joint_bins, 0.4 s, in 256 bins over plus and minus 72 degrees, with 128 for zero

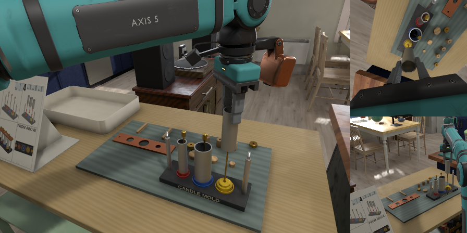R joints 42 9 78 0 94 14, 568 -455 254, -1 0 -100, 83 56 -1, 35. Camera 120 -495 489, 82 32 -48, 34 -94 -5

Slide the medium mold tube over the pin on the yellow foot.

128 127 142 128 116 128 59
